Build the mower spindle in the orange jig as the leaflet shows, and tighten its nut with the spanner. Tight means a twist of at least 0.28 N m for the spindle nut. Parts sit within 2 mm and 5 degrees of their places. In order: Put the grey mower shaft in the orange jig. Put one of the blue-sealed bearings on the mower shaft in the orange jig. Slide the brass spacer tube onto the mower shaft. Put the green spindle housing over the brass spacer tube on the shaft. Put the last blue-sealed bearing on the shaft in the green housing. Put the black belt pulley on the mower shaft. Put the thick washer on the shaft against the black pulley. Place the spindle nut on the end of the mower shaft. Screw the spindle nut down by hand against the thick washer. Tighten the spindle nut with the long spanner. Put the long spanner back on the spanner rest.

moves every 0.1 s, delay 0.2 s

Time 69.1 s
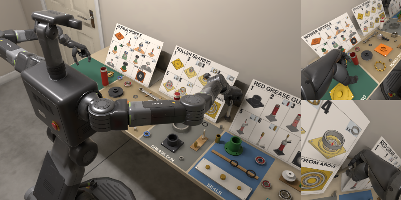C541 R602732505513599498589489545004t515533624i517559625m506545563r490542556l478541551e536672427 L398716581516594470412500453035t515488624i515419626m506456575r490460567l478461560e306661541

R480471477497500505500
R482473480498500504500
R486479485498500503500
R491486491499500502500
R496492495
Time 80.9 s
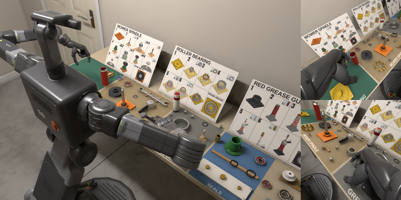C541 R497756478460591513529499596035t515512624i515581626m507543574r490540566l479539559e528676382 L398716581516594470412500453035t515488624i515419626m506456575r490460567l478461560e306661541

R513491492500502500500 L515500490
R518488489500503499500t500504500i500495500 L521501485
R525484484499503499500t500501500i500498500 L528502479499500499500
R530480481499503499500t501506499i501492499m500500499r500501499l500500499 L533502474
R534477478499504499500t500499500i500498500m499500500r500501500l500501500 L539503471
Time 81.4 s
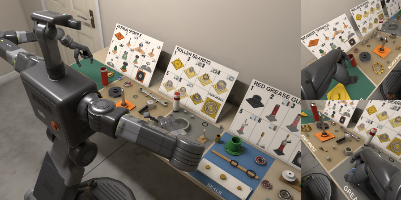C541 R504751474461591514532499595026t515518624i515575626m507543574r490540566l479539559e524672374 L405717575516594470412500453035t515488624i515419626m506456575r490460567l478461560e308663544

R535476477499504499500t500505500i501493499m500500499r500500499l500500499 L540503470
R527482482499503499500t500499500i500502500m500500501r500500501l500500501e481504478 L530502478499500500500
R516490491500502500500e488510487 L518501488e508510508
R509494495499502500500t500499500e490515492 L511501493
R508493497e490518492 L509500494500500499500
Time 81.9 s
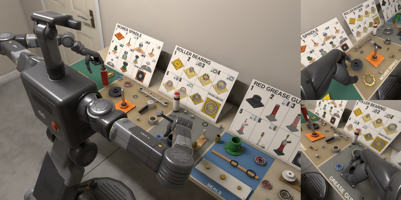C541 R519741463464592515538500593021t515521624i516571625m506543574r490540566l479539559e513674361 L422718562516593468412500453035t515488624i515419626m506456575r490460567l478461560e316672553

R506496498e493518496 L509502493
R503497500 L510500493
L510500493
L510500494
L509501494
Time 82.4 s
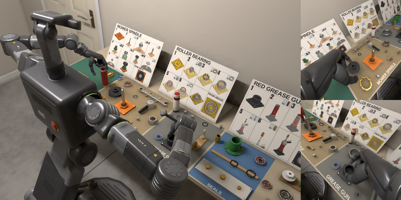C541 R522739462464592515539501592023t515521624i515573625m506543574r490540566l479539560e511680359 L427719558517593468412500453035t515488624i515419626m506456575r490460567l478461560e319674556

L506500496
hold
hold
L500500501
hold
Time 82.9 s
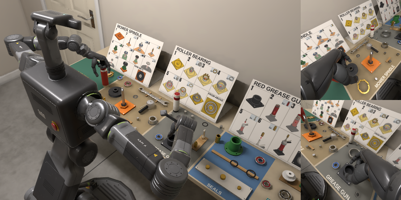C541 R522739462464592515539501592023t515521624i515573625m506543574r490540566l479539560e511680359 L430719555517593468412500453035t515488624i515419626m506456575r490460567l478461560e322675557

hold
L500500502
L500501502
L500501502
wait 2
R502499500500502500500 L504500498
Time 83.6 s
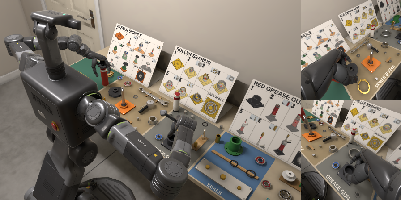C541 R522739462464592515539501592023t515521624i515573625m506543574r490540566l479539560e511680359 L430719556517593468412500453035t515488624i515419626m506456575r490460567l478461560e322675557

R504498500500504500500 L508500496499500500500
R508497499500506500500e497500497 L514501492
R511496498500508500500e496498495 L520502488
R515495498500512499500e496499497 L527503481
R518494497500514499500e496498496 L532503476499500499500e536526515
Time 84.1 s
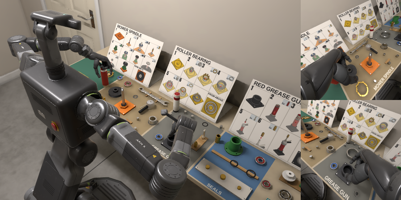C541 R525738461465592518547500588023t515521624i515573625m506543574r490540566l479539560e509680358 L436720552517593467412500453035t515488624i515419626m506456575r490460567l478461560e327679561

R521492496500516500500e496497496 L536504472e542529515
R523492496500518500500e497496496 L537507469e548527514
R524492496500519500500e498496498 L537508466e552525512
R524492496500519500500e499495499 L536510464499500500500e553525507
R523491496499519499500e501495500 L534512464
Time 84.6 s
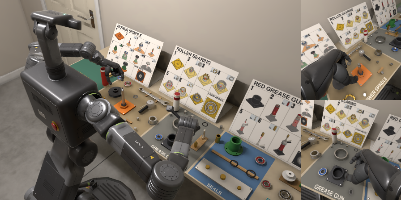C541 R535735460472592526569500573023t515521624i515573625m506543574r490540566l479539560e507678356 L452723539518593467412500453035t515488624i515419626m506456575r490460567l478461560e344690567

R523492496499519499500e502494500 L533515464499499499500
R522492496500519500500 L531518464
R522491496500519500500 L531519464499500499500
R522491497500519499500 L530520466
R522492497499519499500 L530521466499500499500
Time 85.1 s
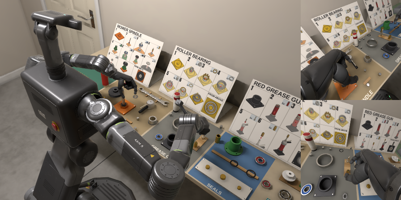C541 R550731457484592535591500541023t515521624i515573625m506543574r490540566l479539560e508676356 L472732517519592465412500453035t515488624i515419626m506456575r490460567l478461560e377706566

R522491497499519500500 L529522466e538520479
R522491497500518500500 L529523465e537519477
R521492497500518500500 L530523465499500499500e536518474
R519493497499516500500 L529523466
R517493498499514499500 L528521468
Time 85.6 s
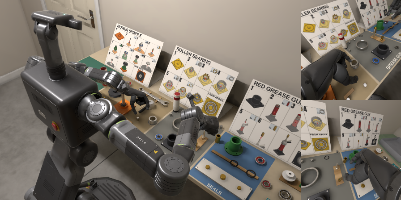C541 R562727455496593538600500509023t515521624i515573625m506543574r490540566l479539560e513674360 L488744498519591463412499453035t515488624i515419626m506456575r490460567l478461560e397717554

R513494499500512499500 L525519471
R509495499500509500500 L521516476499500499500
R506496500500506500500 L516513480e517506482
R503498500 L512509485
R501499500499501500500 L508505491
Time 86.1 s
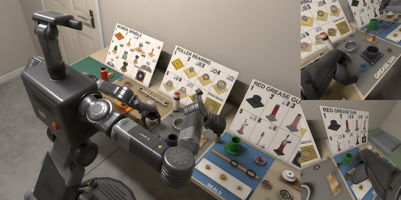C541 R570724454504593538599500489023t515521624i515573625m506543574r490540566l479539560e517671364 L501754483519590462412499453035t515488624i515419626m506456575r490460567l478461560e410724541

R499499500499501500500 L504502496
L501501498
hold
R499499501
hold
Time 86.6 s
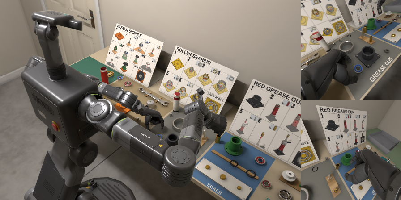C541 R570724454505593537599500487023t515521624i515573625m506543574r490540566l479539560e517671365 L504756480520590462412500453035t515488624i515419626m506456575r490460567l478461560e412724538

hold
hold
hold
R498498501
L498498501
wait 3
L501501500
L502503499
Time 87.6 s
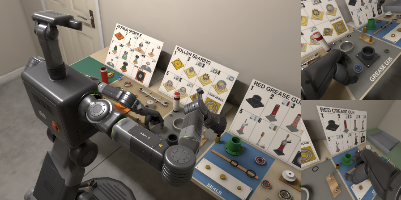C541 R570724454505593537599500487023t515521624i515573625m506543574r490540566l479539560e517671365 L504755481520590462412500453035t515488624i515419626m506456575r490460567l478461560e412724538

L503506497
L504509495
L505511493
L505512493
L504510494
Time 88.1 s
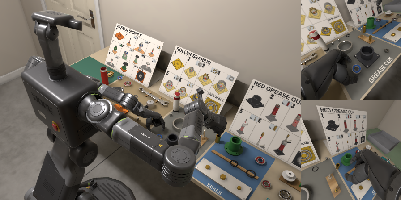C541 R570724454505593537599500487023t515521624i515573625m506543574r490540566l479539560e517671365 L506759479520590462412500453035t515488624i515419626m506456575r490460567l478461560e413725537

L502507496t500497500i500503500
L501504498500498499500t500495500i500505500
L500502499t500495500
Lt500495500i500505500
Lt500496500i500505500
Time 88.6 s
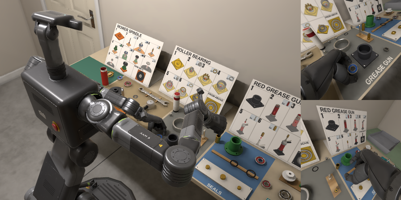C541 R570724454505593537599500487023t515521624i515573625m506543574r490540566l479539560e517671365 L508763476521590463413500452029t515484624i515423626m506456575r490460567l478461560e414728532

Lt500496500i500506500
L499499500500501500500t500496500i500506500
Lt500496500i500506500
L499499501500501500500t500496499i500505499m500500499r500500499l501500499
Lt500490498i501510497m500500497r500500497l501500498
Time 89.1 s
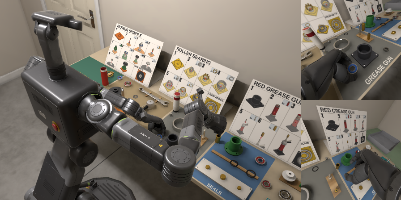C541 R570724454505593537599500487023t515521624i515573625m506543574r490540566l479539560e517671365 L508763476521590462412500452023t515480625i515428626m506456575r490460567l478461560e414728532

Lt501485497i502515496l501500497
Li502514497m500500497r500500497
Lt502485497i502514497m500500497r500500497l500500497
Lm500500497r500500497
L499498500m500500497r500500497l500500498
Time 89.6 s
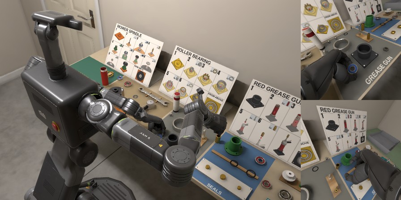C541 R570724454505593537599500487023t515521624i515573625m506543574r490540566l479539560e517671365 L508763476520590462412500453021t515479624i515430625m506456571r490460563l479460557e414728533

L499496501m500500497r500500497l501499498
L497492504
L494489508500501500500m500500497r500499497l500499498e498493510
L489485513e494492516
L484482518500501500500m500500497l500500498e490491520
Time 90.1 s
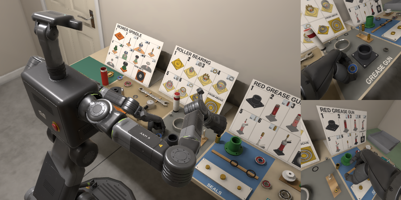C541 R570724454505593537599500487023t515521624i515573625m506543574r490540566l479539560e517671365 L506761478520590462412500453021t515479624i515430625m506456566r490460559l479459553e413726535

L480478525500502500500
L476475529500503500500m500499498r499499499l500499499
L473474533500503500500
L471474534499503501500
L472474534500503501500r500499499e471479531
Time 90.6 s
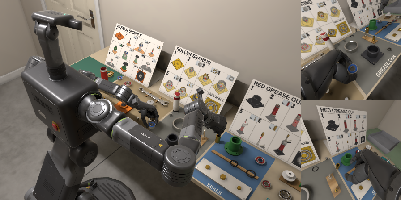C541 R570724454505593537599500487023t515521624i515573625m506543574r490540566l479539560e517671365 L497751489520590462410501456021t515479624i515430625m506456563r490459557l478459551e406722545

L471474535500503500500e469476529
L471473535500503500500
L471473536500503500500
L471473535500504500500
L471474535
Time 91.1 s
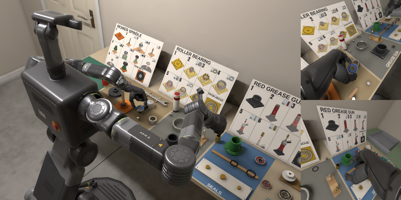C541 R570724454505593537599500487023t515521624i515573625m506543574r490540566l479539560e517671365 L481736509517590461408501461021t515479624i515430625m506455563r490458556l478458551e385709563

L471476535499503500500
L471479535499503501500
L473484533500503500500
L476490529500503500500
L479495525e471484501
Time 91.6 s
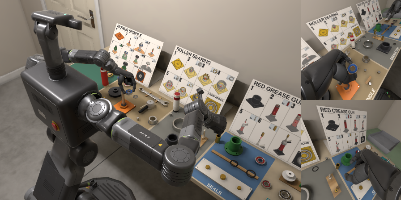C541 R570724454505593537599500487023t515521624i515573625m506543574r490540566l479539560e517671365 L466725527515590460406501466021t515479624i515430625m506455563r490458556l478458551e364697569

L484499520500502500500
L489502513
L493504508
L497503504
L499502501
